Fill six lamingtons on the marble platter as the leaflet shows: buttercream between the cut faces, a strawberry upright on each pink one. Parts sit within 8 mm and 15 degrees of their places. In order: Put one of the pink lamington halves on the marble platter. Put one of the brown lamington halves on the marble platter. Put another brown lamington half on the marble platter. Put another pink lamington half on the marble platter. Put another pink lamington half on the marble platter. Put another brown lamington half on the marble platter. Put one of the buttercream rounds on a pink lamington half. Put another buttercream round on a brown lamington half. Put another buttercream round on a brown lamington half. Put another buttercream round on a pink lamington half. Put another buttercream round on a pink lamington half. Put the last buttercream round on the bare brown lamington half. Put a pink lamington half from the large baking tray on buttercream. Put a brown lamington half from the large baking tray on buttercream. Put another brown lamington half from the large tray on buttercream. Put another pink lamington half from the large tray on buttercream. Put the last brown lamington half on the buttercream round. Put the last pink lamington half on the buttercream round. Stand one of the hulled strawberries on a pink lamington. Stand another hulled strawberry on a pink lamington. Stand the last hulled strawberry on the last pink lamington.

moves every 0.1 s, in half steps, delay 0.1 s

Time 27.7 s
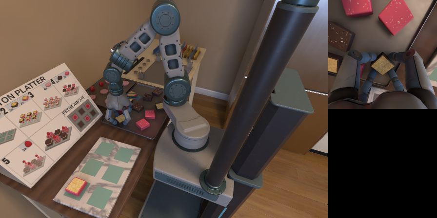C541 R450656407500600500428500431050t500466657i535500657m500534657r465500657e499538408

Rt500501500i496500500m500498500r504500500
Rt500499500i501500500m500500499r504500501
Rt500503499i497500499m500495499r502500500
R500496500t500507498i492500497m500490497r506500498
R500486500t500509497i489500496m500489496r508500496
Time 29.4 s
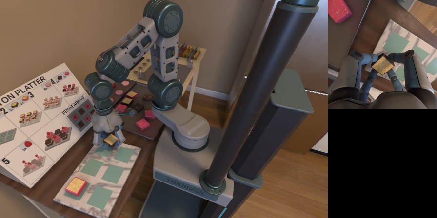C541 R449644361499600501446500416042t500470657i533500657m500531657r469500657e497536396

R497498396499480498500
R497500396499482498500
R497502396498482501500
R497504396498482501500e465516437
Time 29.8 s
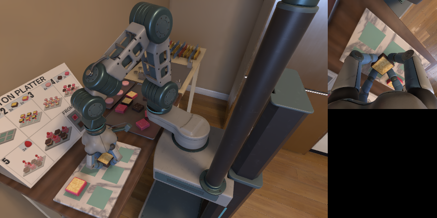C541 R449644339500600501459501409042t500470657i533500657m500531657r469500657e489537385

R498506398500484500500
R498510402500488500500
R496510420498492501500
R498508451
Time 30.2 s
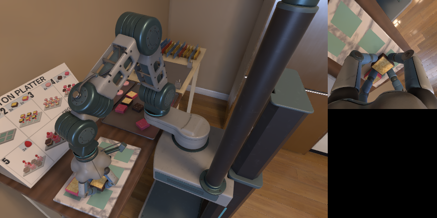C541 R448646318500600501469501405042t500470657i533500657m500531657r469500657e482540370

R500502479498498501500
R501500493
hold
R500500500
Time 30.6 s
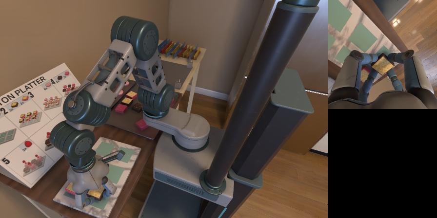C541 R448646313500600501470501405042t500470657i533500657m500531657r469500657e480542365

hold
R500502500
R499512503497502499500
R499522503
R499530503
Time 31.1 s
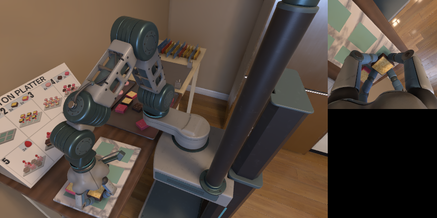C541 R448647314500600500470500405042t500470657i533500657m500531657r469500657e480542365

R500532500t500503499i493500498m501494498r506500498
R500522500t500501499i498500499m500498499r502500499
R500510500t500499500i501500500m500501500r499500500
Rt500497500i503500500m500503500r497500500
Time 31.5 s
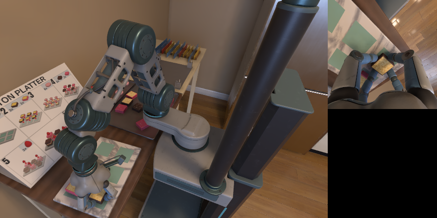C541 R448653314500600499469500405043t500469657i533500657m500531657r469500657e478543362

Rt500495500i505500500m500505500r495500500
Rt500489500i509500500m500510500r490500500
Rt500492500i506500500m500508500r493500500
Rm500505500
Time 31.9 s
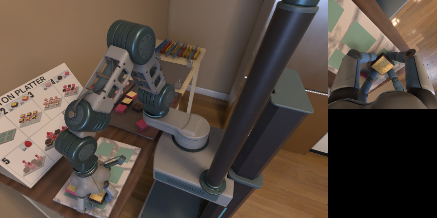C541 R448653314500600499469499405054t500463657i538500657m500536657r463500657e478543362

Rr499500500
R500494500
R500484500
R503470510500502500500
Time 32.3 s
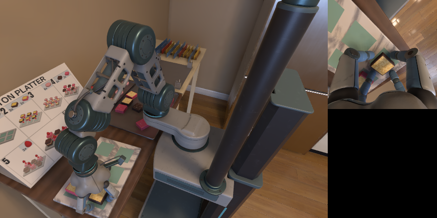C541 R448653314500600499469499405064t500459657i541500657m500541657r459500657e478543362

R511456524500504500500
R520454548500506500500
R533464576500512500500
R540478597502516499500t500501500i497500500m500498500r501500500
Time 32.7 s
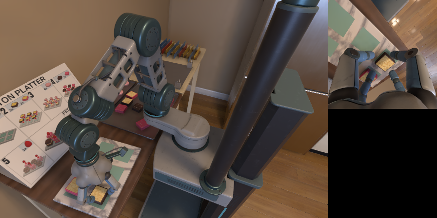C541 R450645319500600499467499406064t500459657i541500657m500541657r459500657e482540370

R543488602502518499500t500504499i492500498m500493498r506500499
R543494602501522497500t500501500i498500500m500498500r501500500
R544496604501524497500t500504500i494500499m500494499r506500499
R544498604502524499500t500500501i500500501m500500501r500500501
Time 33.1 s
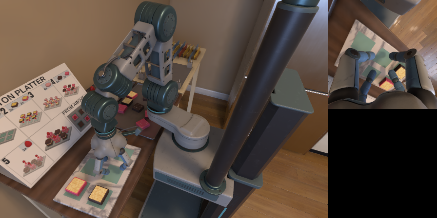C541 R459642339500600499455499411057t500461656i537500656m500537656r462500656e494536389

R546500603502526499500t500503499i495500499m500494499r505500499e574500571
R545502601502526499500t500498500i504500501m500503501r497500501e581500560
R546504603501528497500e587500550
R543504602501528497500t500498501m500505501e590500539
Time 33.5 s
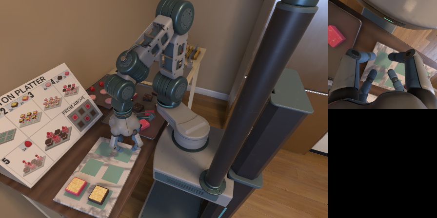C541 R468642361499600499439499421053t500463656i535500657m500535656r465500656e509536405

R543506602502528499500e592500526
R546506603500528500500e593500515
R543506602500528500500e588500501
R542506600502528499500e579500490
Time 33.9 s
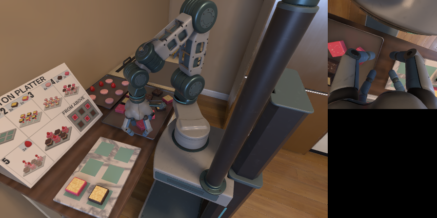C541 R477643383500600499424499435060t500461657i539500657m500539657r461500657e529536411

R545508601502528499500e566500484
R543510602502526499500e555502479
R543510602502524499500e541502479
R543510602502522499500e530502483
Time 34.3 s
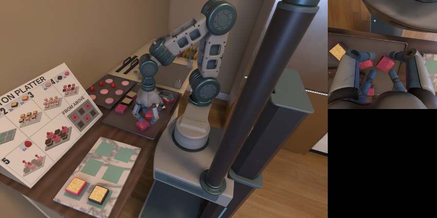C541 R486645404500600499413500451060t500461657i539500657m500539657r461500657e544536408

R543512602502520499500e517502490
R539512595502518499500e508502498
R535510583503514501500
R526508563503510501500
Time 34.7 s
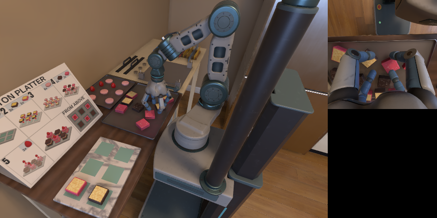C541 R495647425500600499407500464060t500461657i539500657m500539657r461500657e548537406

R517506539
R507502517
hold
R500500500
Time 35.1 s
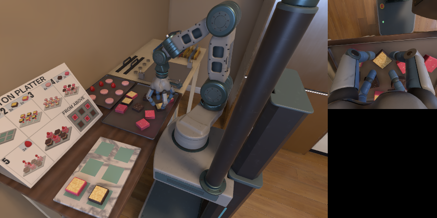C541 R499648434500600500405500468060t500461657i539500657m500539657r461500657e548537407

hold
hold
R497512502
R494526501498502501500
R496534500
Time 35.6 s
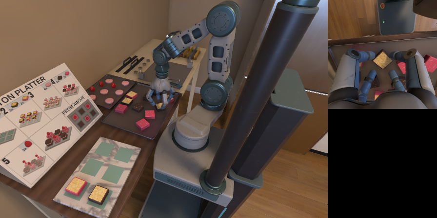C541 R499649434500600500405500468060t500461657i539500657m500539657r461500657e547537408

R500532500t500505500i495500500m500495500r504500500
R502520499
R500510500t500505500i495500500m500495500r504500500
Rt500505500i495500500m500495500r504500500
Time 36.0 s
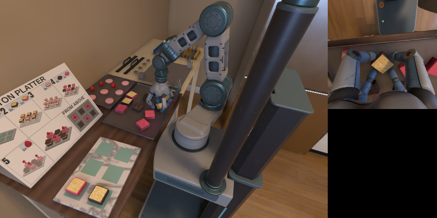C541 R499655435500600500405500469053t500464657i536500658m500536657r463500657e542538410

Rt500505500i495500500m500495500r504500500
Rt500501500i495500500m500499500r504500500
Rt500502499i498500499m500498499r501500499
Rt500505498i493500497m500493497r506500498
R500494500t500507497i490500496m500489496r509500497
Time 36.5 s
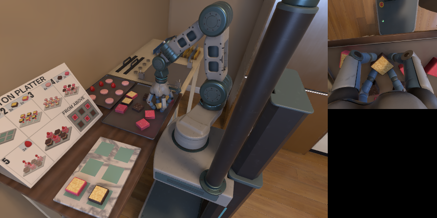C541 R498656435500600500405500469047t500467658i533500658m500533658r466500657e542538411

R500484500
R493468492500498500500t500506498m500491497
R486452478499496498500
R469450457499492498500
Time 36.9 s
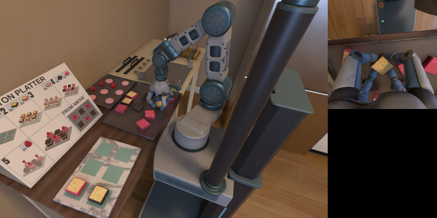C541 R498651433500600500405500468044t500469657i532500657m500532657r468500657e544538409

R450460431500486500500
R439474415500480500500
R435484408500476500500
R434490406499472498500e454502500
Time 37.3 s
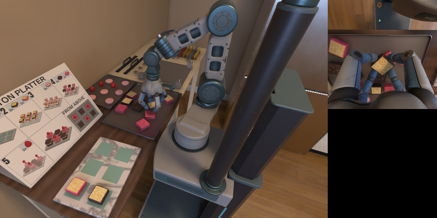C541 R487643419500600500409500458044t500469657i531500657m500532657r468500657e546536407

R434492406499470498500
R436496405498468501500
R434498406498466501500
R434500406498466501500
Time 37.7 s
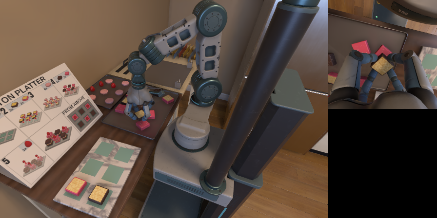C541 R474642399500600500421501439043t500469657i531500657m500532657r468500657e535537407

R434500406498466501500
R434502406498466501500
R435504408498466501500
R435504408498468501500
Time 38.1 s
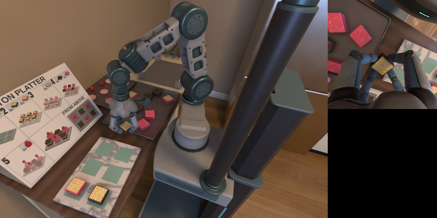C541 R460642379501600500439501421043t500469657i531500657m500532657r468500657e518539404

R435506408498468501500
R434508406499470503500
R434510406501472502500
R436510410500476500500
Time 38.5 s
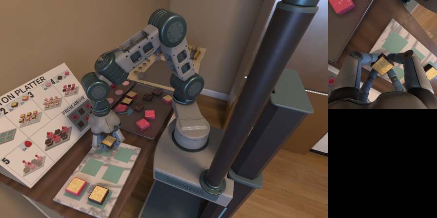C541 R446644359501600500458500409043t500469657i531500657m500532657r468500657e501543395

R439512415498480501500
R452510431499486503500
R470508455499492503500
R486504478
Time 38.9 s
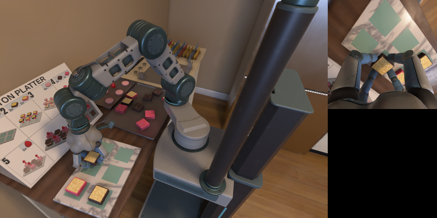C541 R435646343501600501470501404043t500469657i531500657m500532657r468500657e486549384

R494502494
hold
R500498500
hold
hold
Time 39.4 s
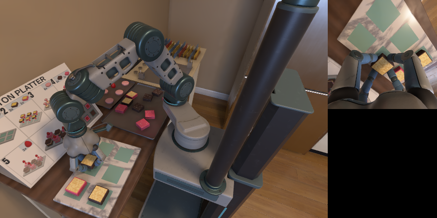C541 R434646341500600500471500404043t500469657i531500657m500532657r468500657e484550382

hold
R501512502500498500500
R499526503
R499532503
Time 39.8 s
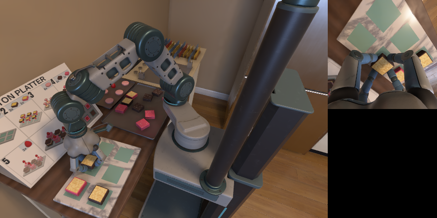C541 R434648341500600500471500404043t500469657i531500657m500532657r468500657e484550382

R500530500t500503499i494500498m500494498r506500498
R500522500t500501499i498500499m500498499r502500499
R500510500t500499500i501500500m500501500r499500500
Rt500497500i503500500m500503500r497500500
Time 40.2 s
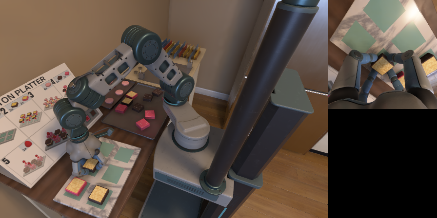C541 R434653341500600500472500404045t500468657i532500657m500532657r468500657e482552381

Rt500495500i505500500m500505500r495500500
Rt500492500i508500500m500508500r492500500
Rm500506500r494500500
hold
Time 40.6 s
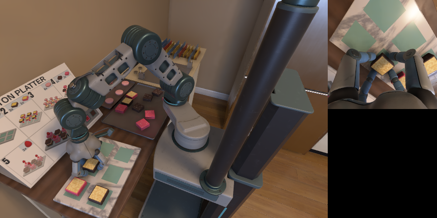C541 R434653342500600500472500404058t500462657i538500657m500538657r462500657e482552381

R500494500
R500484500
R507470508
R514454522500502500500e532482525
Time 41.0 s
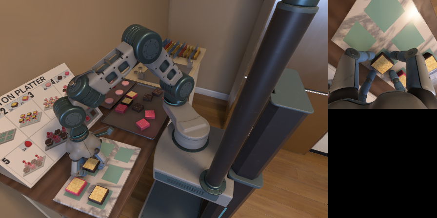C541 R434651342500600500472500404062t500459657i541500657m500540657r459500657e482551381

R530454545500506500500e549476539
R549464571500510500500e565470551
R560480588500514500500t500498500i502500500m500502500r498500500
R564488595499518498500
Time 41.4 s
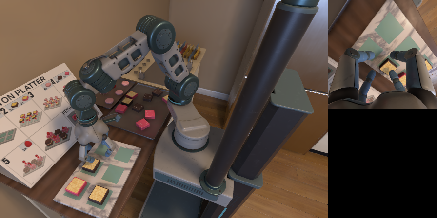C541 R441643353499600500467500406062t500459657i541500657m500540657r459500657e492546389

R564494595501520497500i501500500
R563496593501520497500
R563498593502522499500
R564500595502522499500
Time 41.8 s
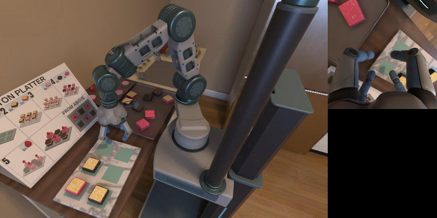C541 R454642373500600499453499412066t500458657i542500657m500542657r458500657e508540400

R564502595501524497500
R563504593499524498500
R563504593502524499500
R563506593502524499500e572496506
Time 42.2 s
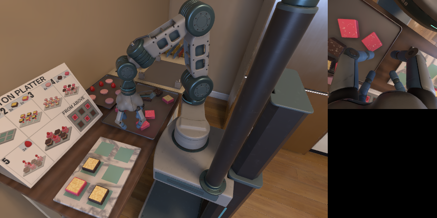C541 R468642393500600499439499421066t500457657i542500657m500542657r457500657e524537407

R563506593502526499500
R566506594502526499500
R561508594502524499500
R561510594499524498500
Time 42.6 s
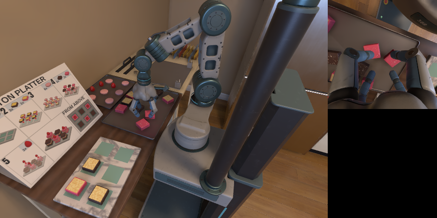C541 R481644412500600500425499433066t500457657i542500657m500542657r457500657e539537408

R563510593500522500500
R563510593502520499500
R563510593502520499500
R563510593502518499500
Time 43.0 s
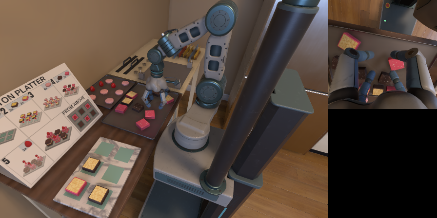C541 R495646432500600499416499446066t500457657i542500657m500542657r457500657e546536408

R560512588502516499500
R552512576502512499500
R537508557502508499500
R522504536
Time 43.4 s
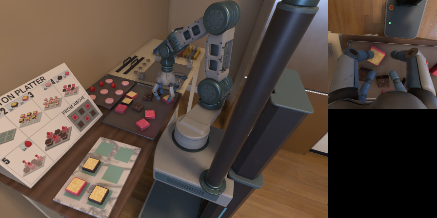C541 R506648450500600499411499455066t500457657i542500657m500542657r457500657e547537411

R511502515502502499500
R503502505
hold
hold
hold
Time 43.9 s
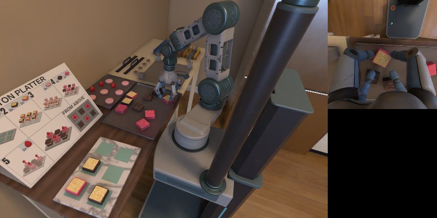C541 R509649453500600500410500456066t500457657i542500657m500542657r457500657e547538413

hold
R500510500500504500500t500499500i502500500m500502500r499500500
R501522497501506502500
R501530497
R500530500t500504500i495500500m500496500r504500500
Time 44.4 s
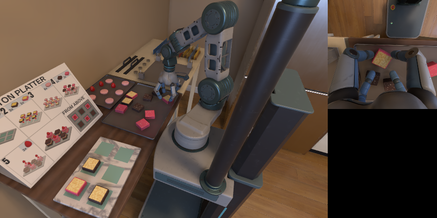C541 R509651453500600500409500458068t500457657i543500657m500544657r457500657e546538414

R498520501i495500500
R500510500r504500500
Rt500504500i495500500m500496500r504500500
Ri495500500m500496500r504500500
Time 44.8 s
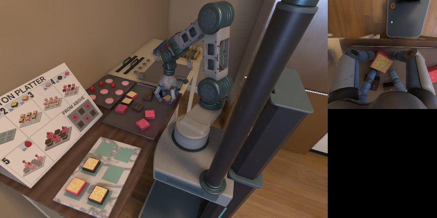C541 R508655453499600500409499458061t500460657i540500657m500540657r460500657e543539416

Rt500503500m500496500r504500500
Rt500503500i495500500m500496500r504500500
Rt500503500i495500500m500496500r504500500
Rt500503500i495500500m500496500r504500500
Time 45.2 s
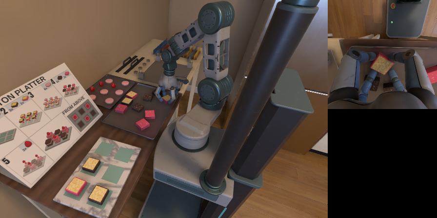C541 R509656453499600500409499458053t500464657i535500657m500536657r465500657e543539416

Rt500501500i501500500m500496500r499500500
Rt500499500i498500499m500500501r501500500
Rt500503499i493500497m500496498r506500498
R500496500t500506498i488500496m500492497r511500497
R500486500i490500497m500491497r510500497
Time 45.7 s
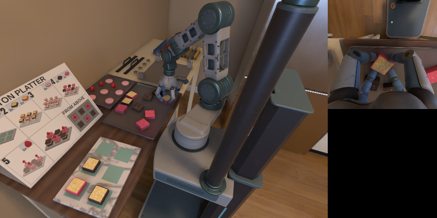C541 R509655453499600500409499458048t500466657i532500657m500533657r466500657e543539416

R495472491
R487462473500498500500
R476464449499494498500
R465472425499490498500
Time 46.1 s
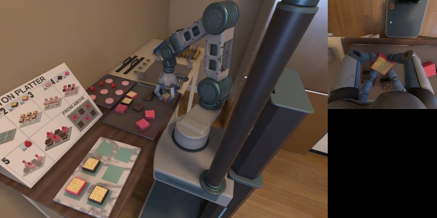C541 R507649449499600500410499457047t500466657i531500657m500532657r468500657e546537412

R458482411500488500500
R455488403500488500500
R454490402500486500500e503500485
R455492403497484499500e494500490
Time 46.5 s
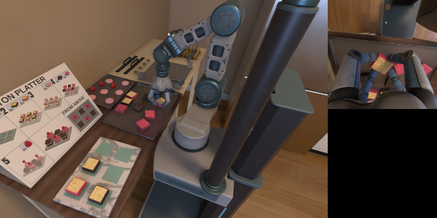C541 R498646430500600501413500450046t500467656i531500657m500532657r468500657e550536406

R456494401497482499500
R451496404498480501500
R453496403498480501500
R456496401498480501500
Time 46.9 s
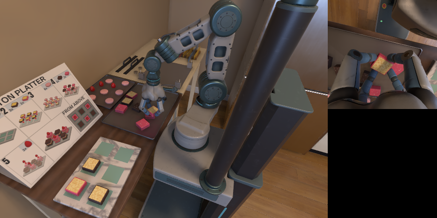C541 R489644410500600501421501439046t500467656i531500657m500532657r468500657e547536406

R455498403497480499500
R454498404497480499500
R455498403498480501500e434502500
R455498403498480501500e423502502
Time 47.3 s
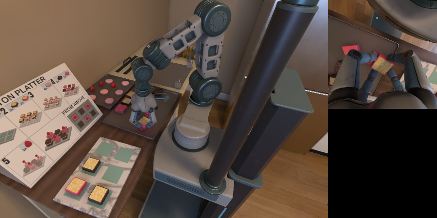C541 R480644389500600501430501428046t500467656i531500657m500532657r468500657e537537406

R454500404498480501500e415502495
R455502403498480501500e409502484
R457502403500480500500e413504471
R454502402500482500500
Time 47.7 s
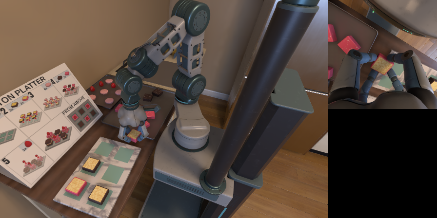C541 R470644369500600500441500419046t500467656i531500657m500532657r468500657e519537405

R455502403498484501500
R455504403498486501500
R456506408498486501500
R457508410498488501500
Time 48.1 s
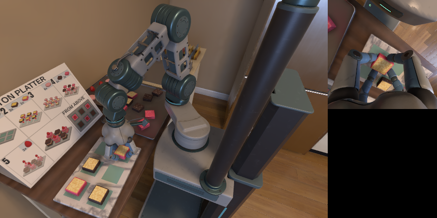C541 R461645349500600501451501413046t500467656i531500657m500532657r468500657e503539394

R466508427498492501500
R481506453
R490504478498498501500
R496500493
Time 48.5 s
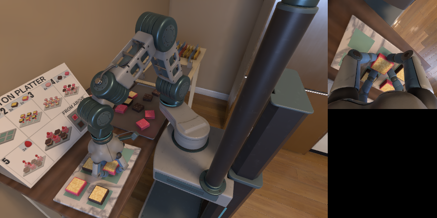C541 R455646335501600500456501410046t500467656i531500657m500532657r468500657e493543383

hold
hold
hold
R503512501
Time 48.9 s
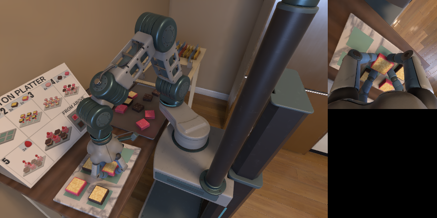C541 R455646335500600500456500410046t500467656i531500657m500532657r468500657e493543383

R503524501501498502500
R503530501
R500530500t500503499i494500498m500495498r506500498
R500522500t500501500i498500500m500498500r502500500
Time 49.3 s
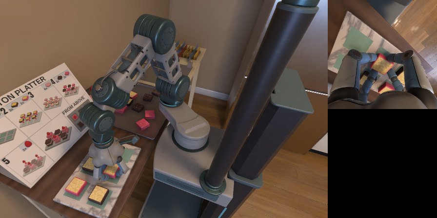C541 R455651335500600500457500410046t500467656i531500657m500532657r468500657e492544381

R500510500t500499500i501500500m500501500r499500500
Rt500497500i503500500m500503500r497500500
Rt500495500i505500500m500505500r495500500
Rt500494500i508500500m500507500r493500500
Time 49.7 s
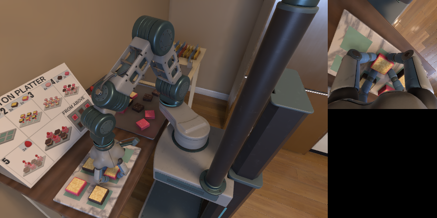C541 R455653335500600500457500410051t500464657i533500657m500534657r466500657e491545380

Rt500496500
Rt500498501
R500494500
R500484500
